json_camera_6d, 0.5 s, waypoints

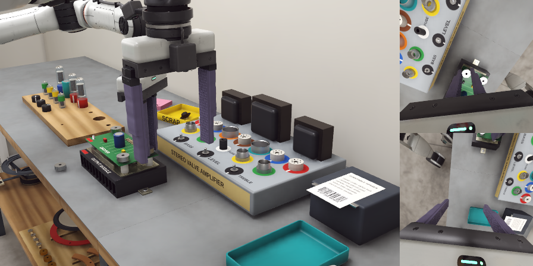R -38 17 706, 3 93 36, 82 -23 52, 108. L -111 30 980, 2 93 37, -37 35 -86, 25. Camera 1288, -3 -93 -36
{"right": {"position": [-0.038, 0.017, 0.706], "rotation": [-0.568, -0.283, 0.773, 0.823, -0.233, 0.519], "gripper": 0.108}, "left": {"position": [-0.111, 0.030, 0.980], "rotation": [0.930, 0.114, -0.348, -0.366, 0.350, -0.862], "gripper": 0.025}}

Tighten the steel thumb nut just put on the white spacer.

{"right": {"position": [-0.038, 0.016, 0.705], "rotation": [-0.568, -0.282, 0.773, 0.822, -0.233, 0.519], "gripper": 0.108}, "left": {"position": [-0.110, 0.029, 0.980], "rotation": [0.897, 0.142, -0.418, -0.441, 0.337, -0.831], "gripper": 0.035}}
